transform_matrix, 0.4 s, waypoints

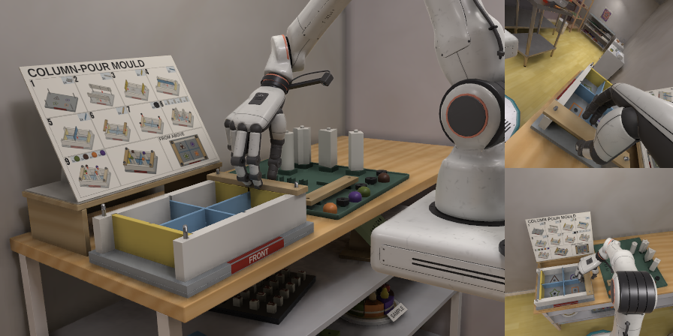R 509 41 120, 1 2 -100, -1 100 2, 47, tips 21 32 177, 34 101 179, 9 101 178, -14 58 89, -30 56 81. Base. Camera -218 1007 426, 60 -77 -23, -79 -61 -4
matrix: -1.000 -0.006 0.006 0.509 -0.006 1.000 0.019 0.041 -0.006 0.019 -1.000 0.120; gripper: 0.047; thumb: 0.021 0.032 0.177; index: 0.034 0.101 0.179; middle: 0.009 0.101 0.178; ring: -0.014 0.058 0.089; little: -0.030 0.056 0.081
base: 0.000 0.000 0.000

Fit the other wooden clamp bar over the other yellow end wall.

matrix: -0.993 0.116 0.008 0.508 0.116 0.993 0.017 0.020 -0.006 0.017 -1.000 0.142; thumb: 0.021 0.033 0.177; middle: 0.009 0.100 0.178; ring: -0.014 0.058 0.092; little: -0.030 0.056 0.084
